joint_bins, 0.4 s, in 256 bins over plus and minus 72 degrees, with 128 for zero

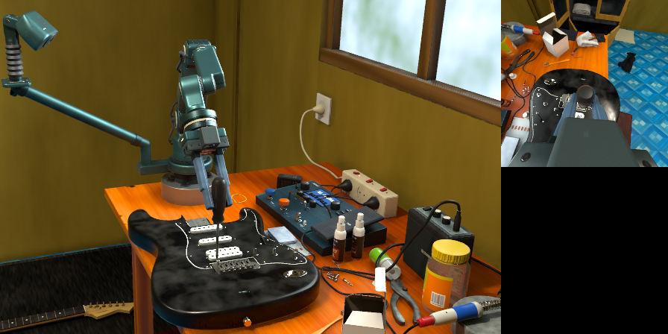R joints 11 30 75 12 38 -19, 456 -96 898, 63 1 -78, 3 -100 0, 25. Camera 1474 -485 1359, -86 38 -34, 40 92 3

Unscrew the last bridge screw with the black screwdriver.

116 126 141 80 121 200 0
